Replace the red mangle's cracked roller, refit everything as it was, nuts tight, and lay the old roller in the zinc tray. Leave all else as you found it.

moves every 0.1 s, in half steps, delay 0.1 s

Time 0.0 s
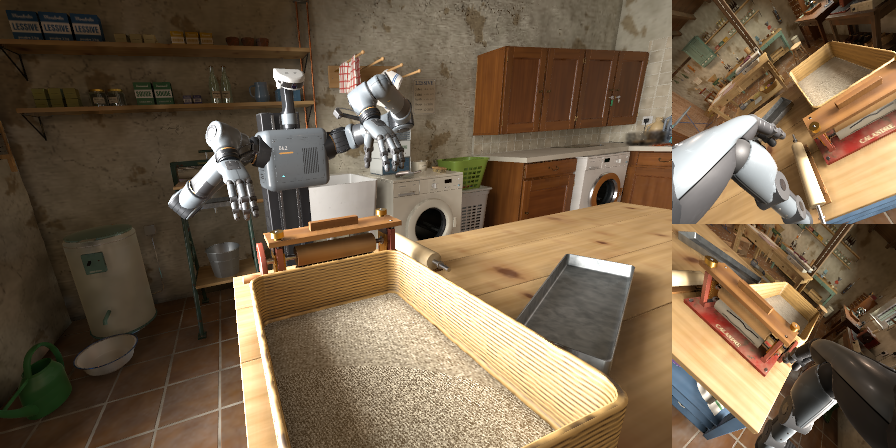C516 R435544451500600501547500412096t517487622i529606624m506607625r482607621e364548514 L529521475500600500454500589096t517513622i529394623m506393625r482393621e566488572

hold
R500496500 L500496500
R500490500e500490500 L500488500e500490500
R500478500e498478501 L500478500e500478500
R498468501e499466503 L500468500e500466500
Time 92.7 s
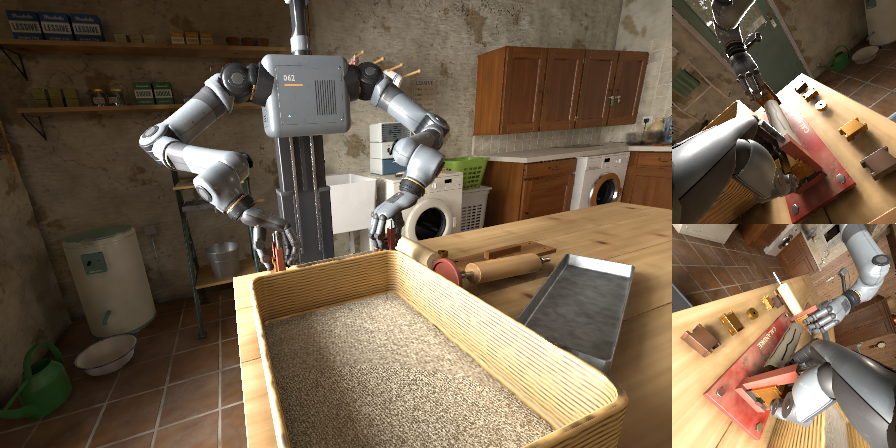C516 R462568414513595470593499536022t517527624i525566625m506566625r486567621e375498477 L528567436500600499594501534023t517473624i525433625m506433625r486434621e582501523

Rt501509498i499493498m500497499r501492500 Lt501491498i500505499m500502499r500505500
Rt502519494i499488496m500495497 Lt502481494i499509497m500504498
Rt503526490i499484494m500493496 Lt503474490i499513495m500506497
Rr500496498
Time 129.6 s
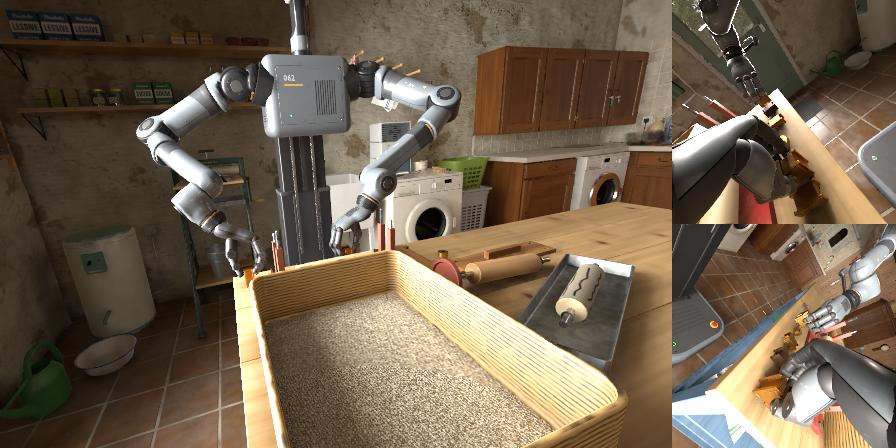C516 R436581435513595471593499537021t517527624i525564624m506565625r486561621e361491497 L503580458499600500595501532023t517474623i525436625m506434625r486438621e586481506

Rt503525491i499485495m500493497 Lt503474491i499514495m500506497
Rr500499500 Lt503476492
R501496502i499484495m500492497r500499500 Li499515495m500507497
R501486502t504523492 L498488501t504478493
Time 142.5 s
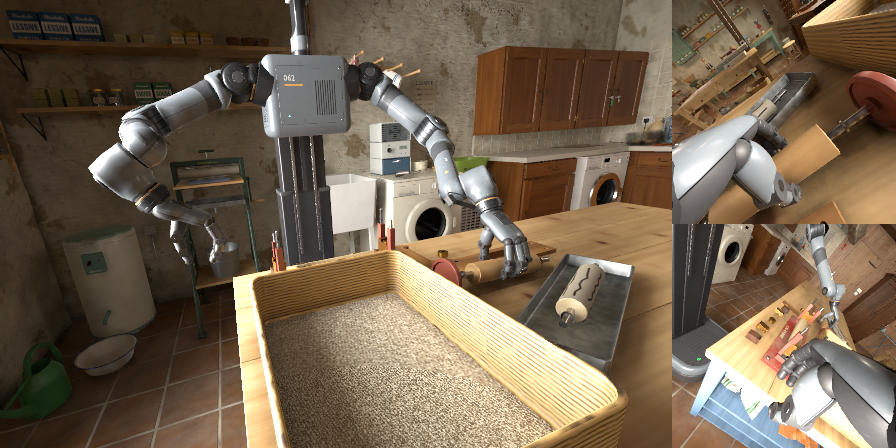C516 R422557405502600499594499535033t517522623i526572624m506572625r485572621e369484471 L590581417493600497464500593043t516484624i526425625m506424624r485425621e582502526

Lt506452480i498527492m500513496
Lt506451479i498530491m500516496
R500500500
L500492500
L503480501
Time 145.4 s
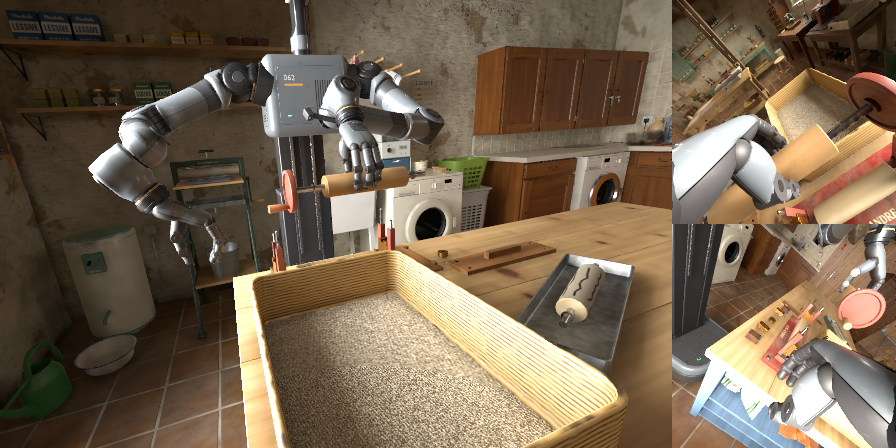C516 R422557405502600499594499535033t517522623i526572624m506572625r485572621e369484471 L505524421499600500465500594040t516482624i526425625m506424624r485424621e570497501

L413532507
L445568503500500500500
L473578503500500500500
L492562503e494514509
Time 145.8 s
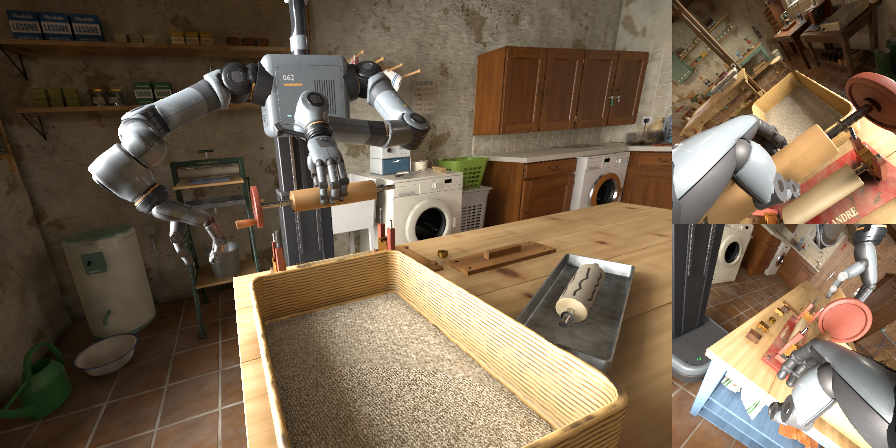C516 R422558405502600499594499535033t517522623i526572624m506572625r485572621e369484471 L489534422500600500466500594040t516482624i526425625m506425625r485425621e557500495

L501536502e502506506
L502516503e502502503
L499502503
hold
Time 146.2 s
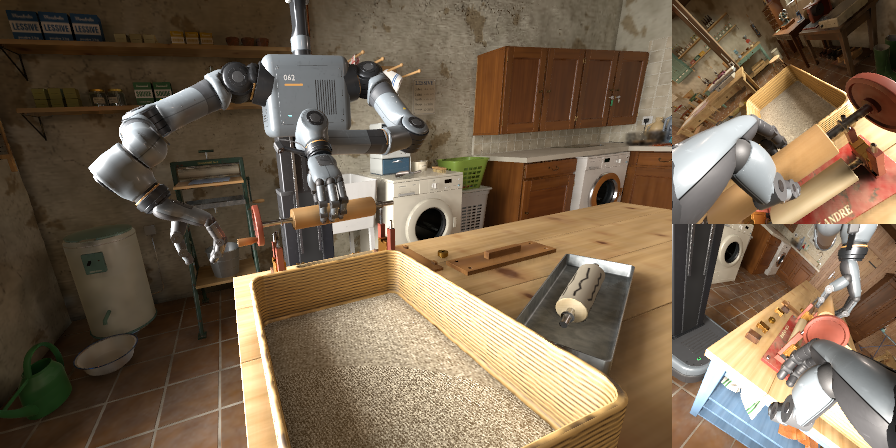C516 R422557405502600499594499535033t517522623i526572624m506572625r485572621e369484471 L489542422500600500466500594040t516482624i526425625m506425625r485424621e556502497

L501496502
hold
hold
hold
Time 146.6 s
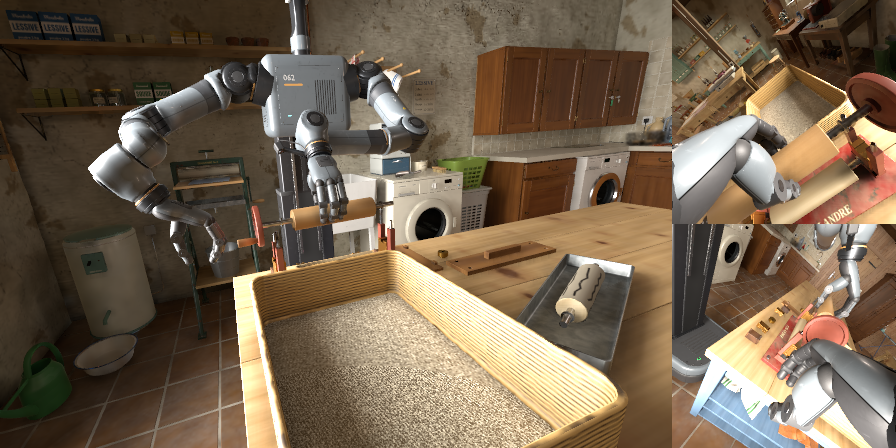C516 R422558405502600499594499535033t517522623i526572624m506572625r485572621e369484471 L489542422500600500466500594040t516482624i526425625m506425624r485424621e557502497

hold
hold
hold
L499494503
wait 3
L497530502
L495566503498500501500
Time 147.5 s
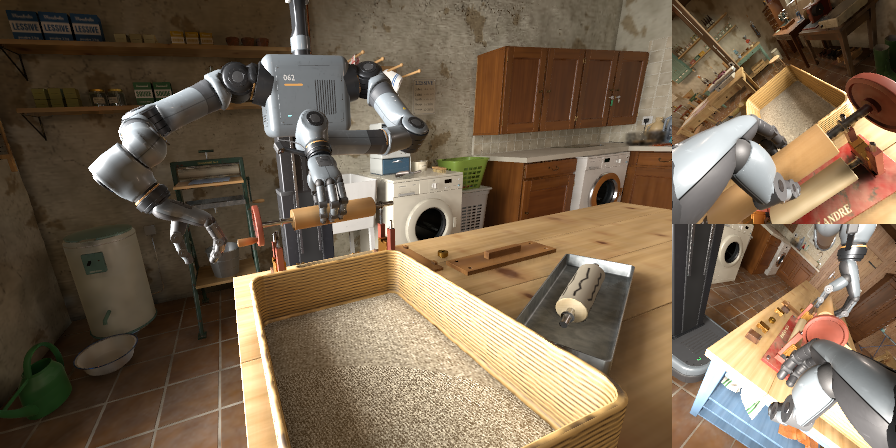C516 R422557405502600499594499535033t517522623i526572624m506572625r485572621e369484471 L489543422500600500466500594040t516482624i526425625m506424624r485424621e557502497

L498580504
L499568503e494514513
L499544503499500503500e497508507
L499520503e501504504
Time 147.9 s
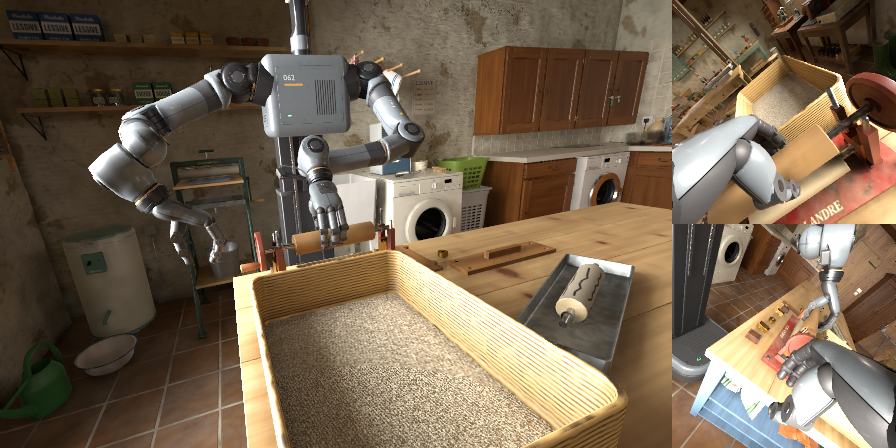C516 R422557405502600499594499535033t517522623i526572624m506572625r485572621e369484471 L489559423499600500466500594040t516482624i526425625m506425624r485425621e555506500

L501502502e501500502
hold
hold
hold
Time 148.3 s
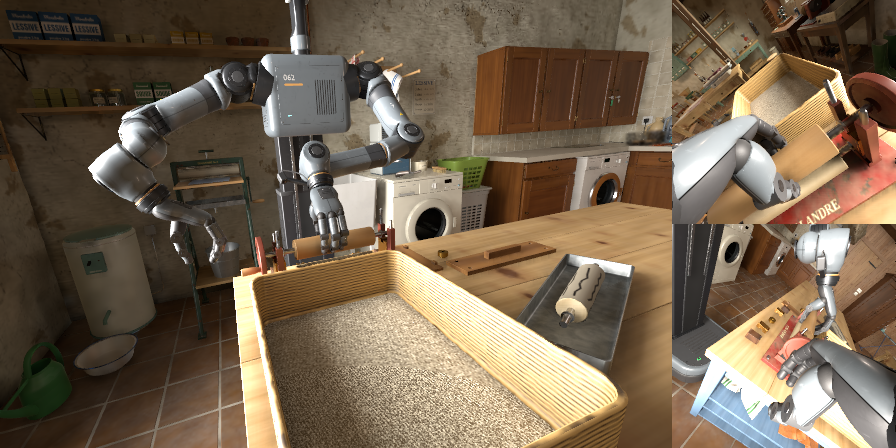C516 R422557405502600499594499535033t517522623i526572624m506572625r485572621e369484471 L489561423498600500466500594040t516482624i526425625m506425624r485425621e554507501

hold
L501504502
L503512501497500499500
L503516501
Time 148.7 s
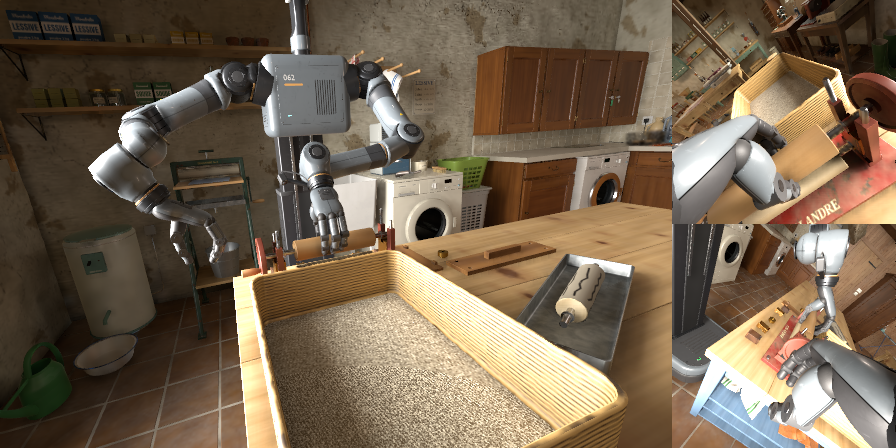C516 R422558405502600499594499535033t517522623i526572624m506572625r485572621e369484471 L489562423498600500466500594040t516482624i526425625m506425624r485425621e554507501

L500514500
hold
hold
L501498502
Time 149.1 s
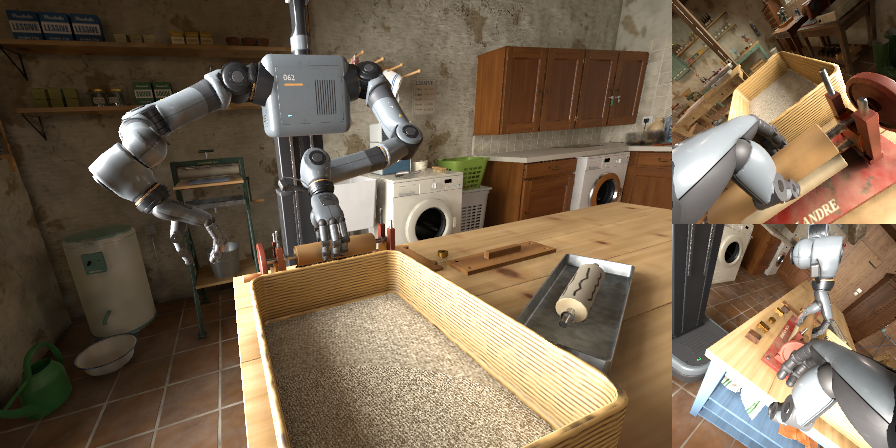C516 R422557405502600499594499535033t517522623i526572624m506572625r485572621e369484471 L489565422499600498466501594040t516482624i526425625m506425624r485425621e554507501

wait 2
L501502502t503473493i499515497m500508498r500504499
L501500502t500501500i500501500m500501500r500501500
Li500499500m500499500r500499500
L501498502t500501500i500498500m500498500r500498500
Lt500501500i500498500m500498500r500497500
L501496502i500498500m500497500r500497500
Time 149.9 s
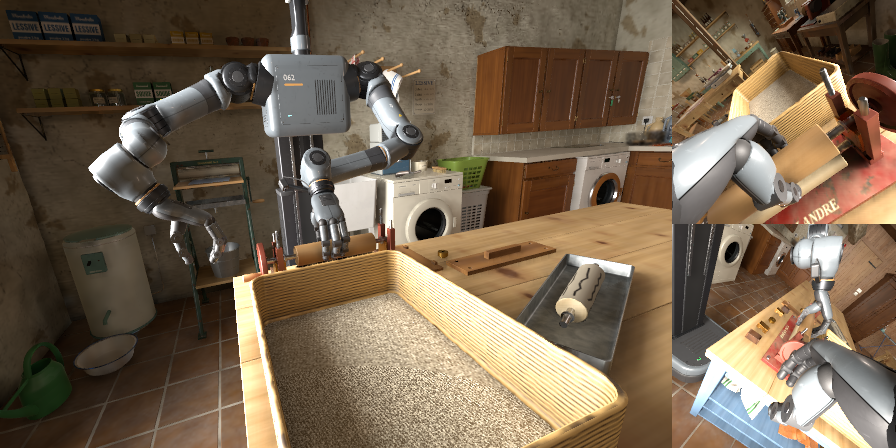C516 R422557405502600499594499535033t517522623i526572624m506572625r485572621e369484471 L489565422499600498466501594045t516485624i526423625m506423625r485423621e554508502

Lt500508499i501493500m500492500r499492500
L500490500t501510500i501489500m500488500r499489500
L502460499t501507500i501492500m500492500r499492500
L502432499i500497500m500498500r500498500e516482487
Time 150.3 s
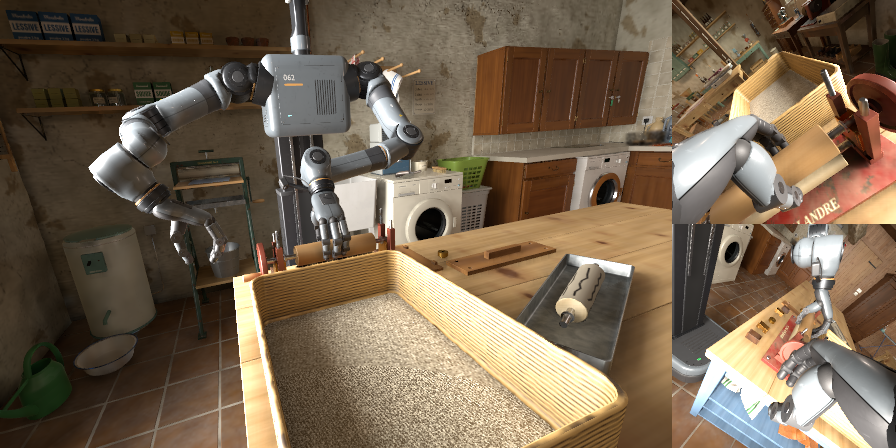C516 R422557405502600499594499535033t517522623i526572624m506572625r485572621e369484471 L489564423499600498466501594059t516491623i527416625m506415625r484415621e554507502

L500448500t500499500i500501500m500502500
L500478500t500499500r500502500
hold
L500500500
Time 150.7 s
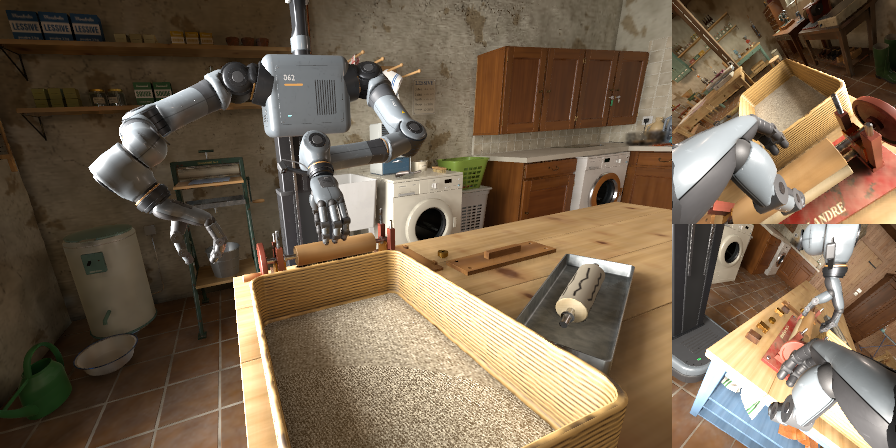C516 R422557405502600499594499535033t517522623i526572624m506572625r485572621e369484471 L489554423498600498466501594063t517493624i527414625m506413625r484413621e556505500

hold
hold
L500502500
hold
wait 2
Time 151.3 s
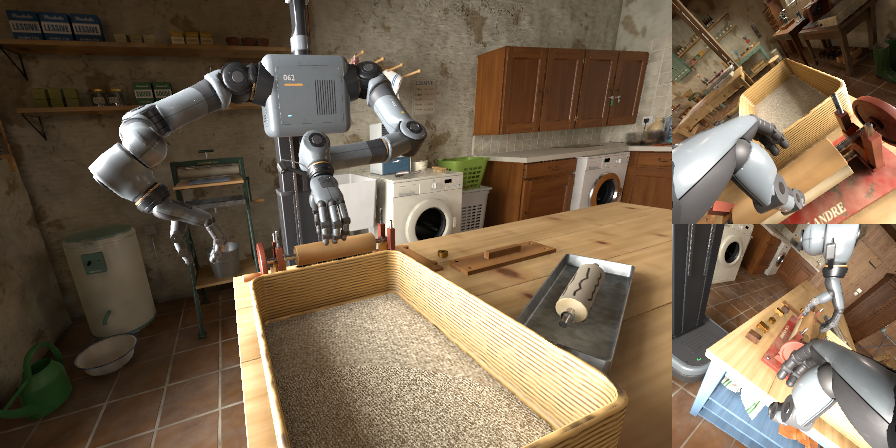C516 R422557405502600499594499535033t517522623i526572624m506572625r485572621e369484471 L489554422499600498466501594063t517493624i527414625m506414625r484414621e556505500

R513464513499502503500 L500498500t500494500i500504500m500506500r500505500
R524432522 L500496500t500489500i499509500m500511500r501511500
R519446518499500503500 Lt500488500i499510500m500512500r501512500
Lt500490500i499511500m500505500r501506500
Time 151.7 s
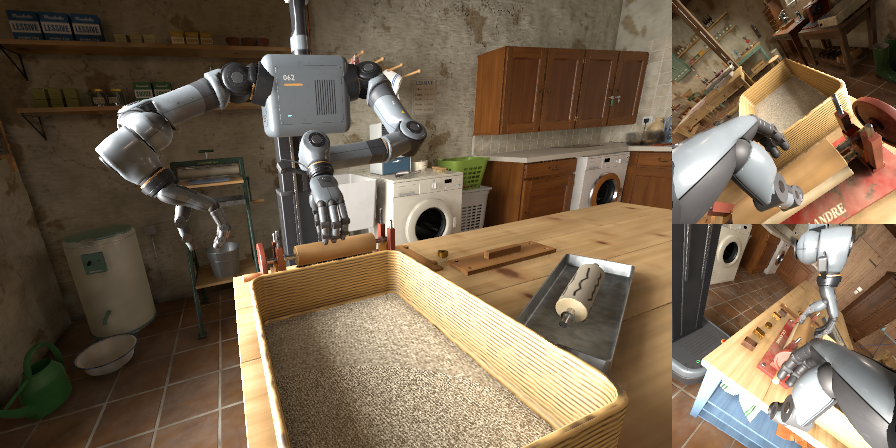C516 R425549407500600498594500534033t517522623i526572624m506572625r485572621e367481473 L489554422499600499466501594049t517486624i527420625m506421625r485421621e556505500

R500500500 L500500500t500497500i499506500m500505500r500505500
Lt500498500i500504500
Lt500498499i500504499m500502499
Lt501483496i499511497m500505498
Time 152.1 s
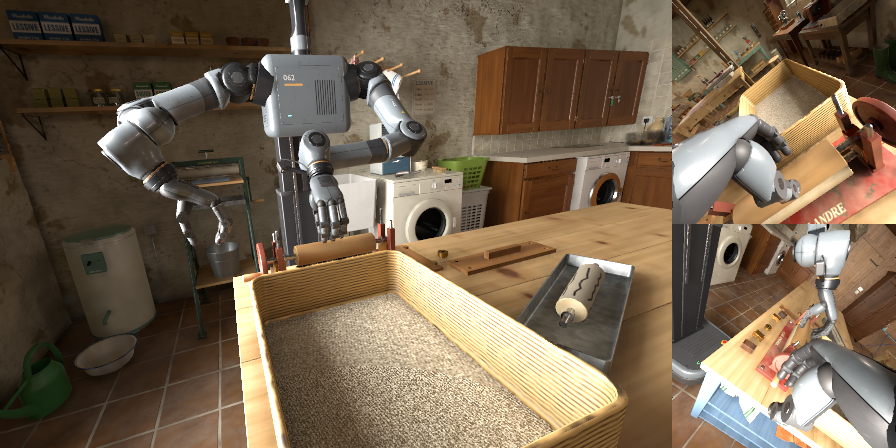C516 R426548408500600499594501535033t517522623i526572624m506572625r485572621e366480473 L489554422499600499466501594036t517480624i526428625m506427625r485428621e556505500

Lt500497500i500502500m500502500e493512512
Lt501488498i500506499m500505500e478534529
L500500500t499508502i501494501m500498501e464548543
Le456550546
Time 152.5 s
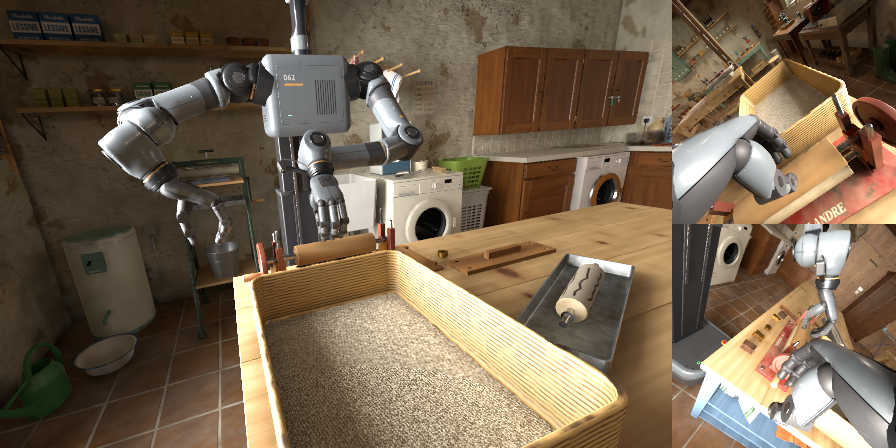C516 R426548408500600499594501535033t517522623i526572624m506572625r485572621e366480473 L489554423498600499466501594020t518469622i525434624m506431624r485428621e554508502

Le451546546
Le447542547
L503500501e460528534
Le482510517
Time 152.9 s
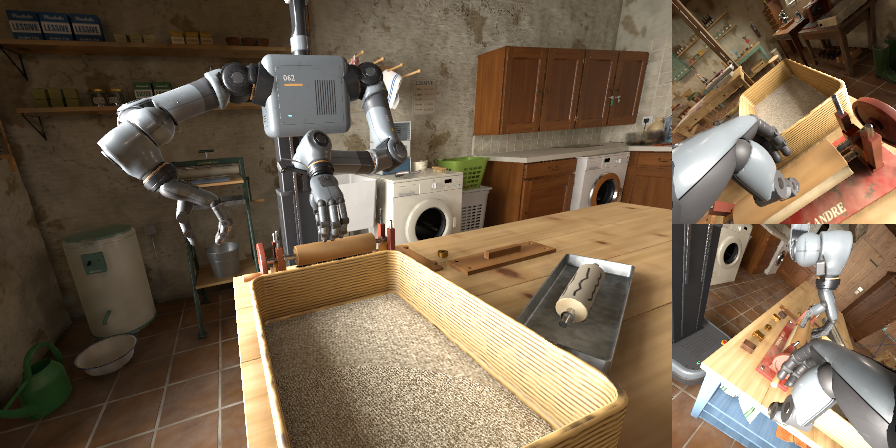C516 R426548408500600499594501535033t517522623i526572624m506572625r485572621e366480473 L489554423498600499466500594033t516478624i526429624m506428625r485428621e544518512

hold
hold
hold
R530490528498502504500 L513490523500526500500e551494512
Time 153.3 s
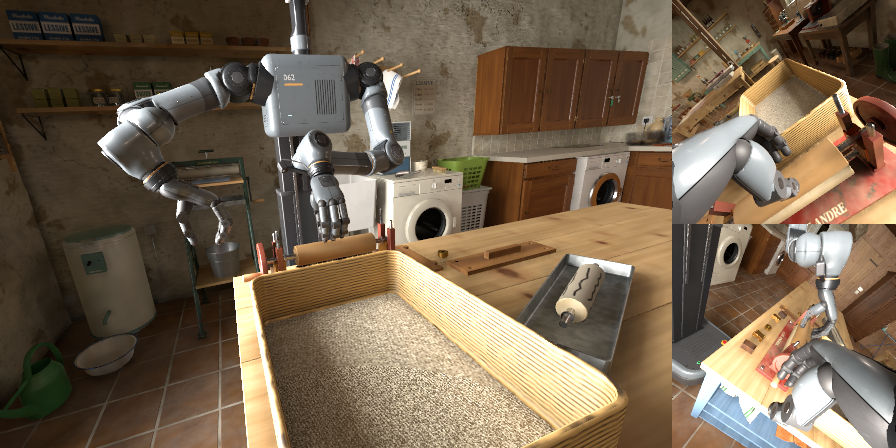C516 R426548408500600499594501535033t517522623i526572624m506572625r485572621e366480473 L489554422498600499466501594033t516478624i526429624m506428625r485428621e541519514

R562480555496502508500 L524484544499552498500e592490531
R580482572495502511500 L533488557497564499500e602486546
R582492573497502509500 L534494559497566499500e595478550
R579500570497502509500 L533500557497566499500e594466548
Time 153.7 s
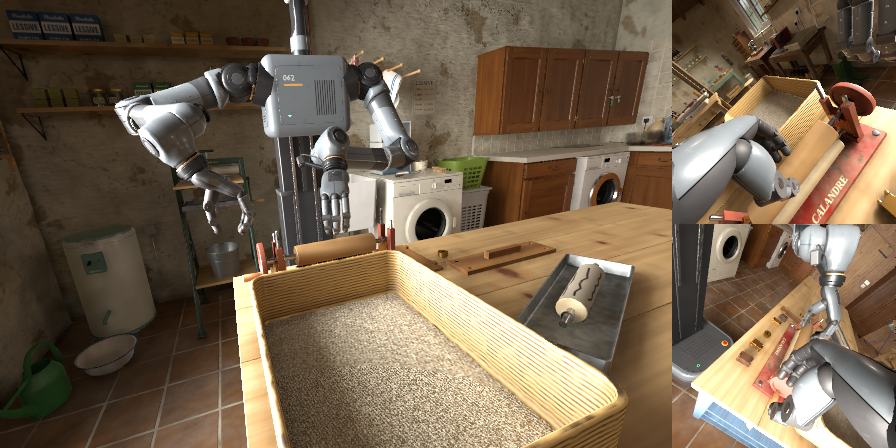C516 R438545419494600496594507533033t517522623i526572624m506572625r485572621e364477475 L494552431499600498502502600033t516478624i526429624m506428625r485428621e556518520

R575502568497502509500 L530504552497566499500e592456542
R575500568497502509500 L528506553498564501500e588446536
R577500569497502509500 L530504557498564501500
R578508568497502509500 L533504557498566501500
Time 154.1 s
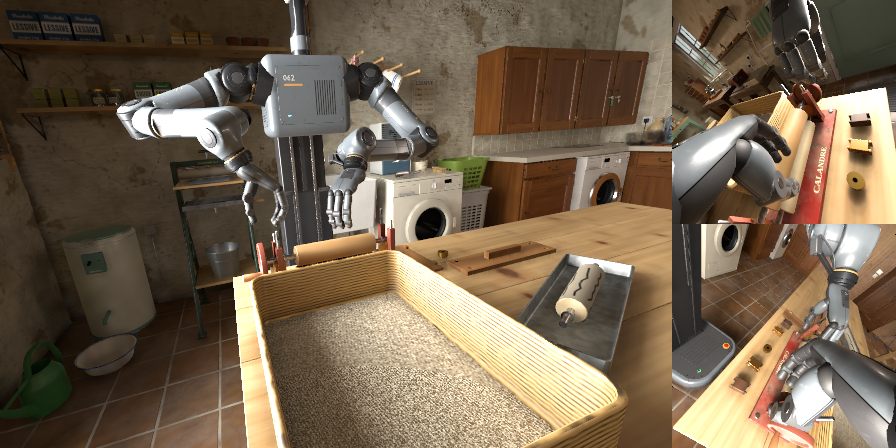C516 R454545433486599494594515532033t517522623i526572624m506572625r485572621e366480474 L500553443498600497548504588033t516478624i526429624m506428625r485428621e575509529

R573520564497504509500 L533508557498566501500
R558546553 L532518556501566502500
R542572539498500504500 L530532552501564502500
R523590521499500503500 L526554543499556503500
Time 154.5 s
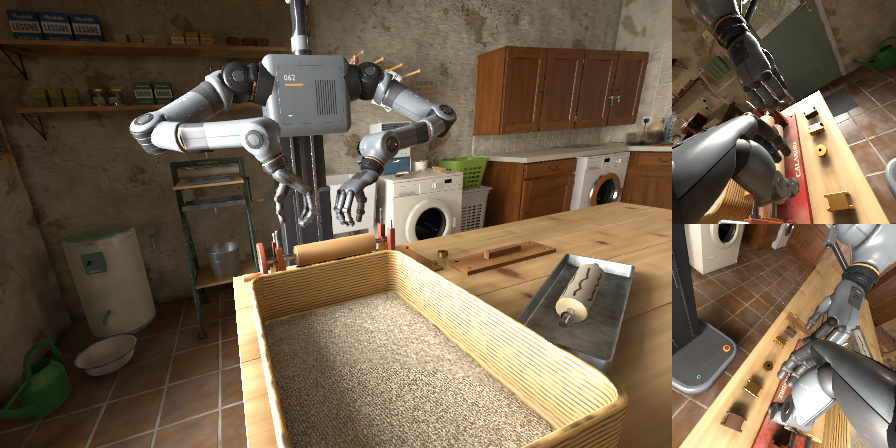C516 R468552446480598493593522530033t517522623i526572624m506572625r485572621e373490471 L508556455497600497583505556033t516478624i526429624m506428625r485428621e590492531

R508596509 L520578535499544503500
R499594503 L514590522501526502500
R498584501 L505584508
R500558500 L499558503
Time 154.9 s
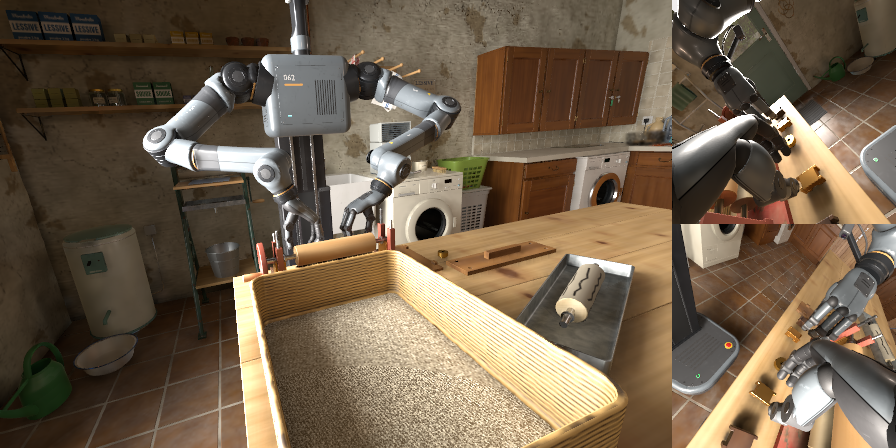C516 R470572448478597493593523529033t517522623i526572624m506572625r485572621e379499473 L511572461495600498595506532033t516478624i526429624m506428625r485428621e592487527

R500530500 L500530500
L501510502
hold
L500500500
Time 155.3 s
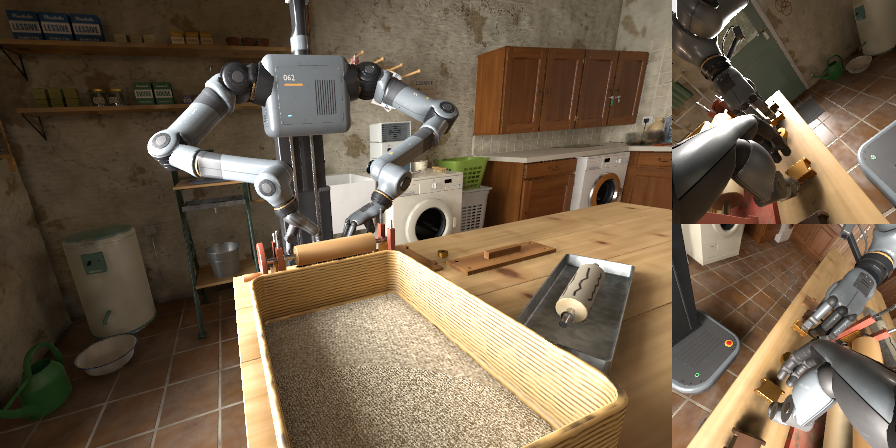C516 R470578448479597493593523529033t517522623i526572624m506572625r485572621e381502475 L511578461495600498595506532033t516478624i526429624m506428625r485428621e590490526

R500500500
hold
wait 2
R499510503 L498510501
R498522504499502498500 L497522499
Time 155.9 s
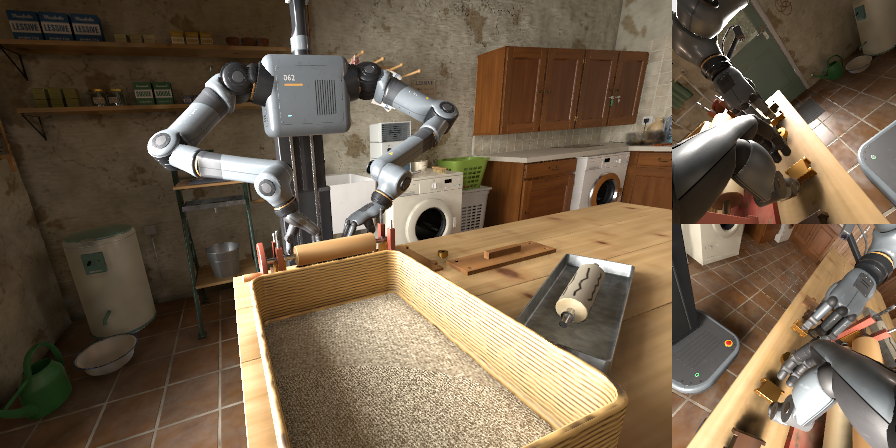C516 R470579448479597492593522529033t517522623i526572624m506572625r485572621e380502475 L511578461495600498595506532033t516478624i526429624m506428625r485428621e590490526

R497532502 L497532499
R498534501 L500534500
R500524500 L498522501
hold
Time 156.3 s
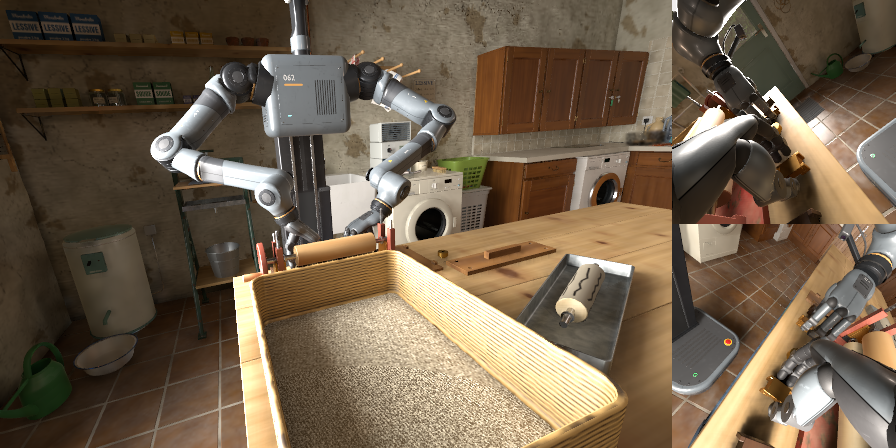C516 R470585448479598492593522528033t517522623i526572624m506572625r485572621e381504476 L511585461495600498595506532033t516478624i526429624m506428625r485428621e588493525

hold
Ri500500501
hold
hold
L502500499
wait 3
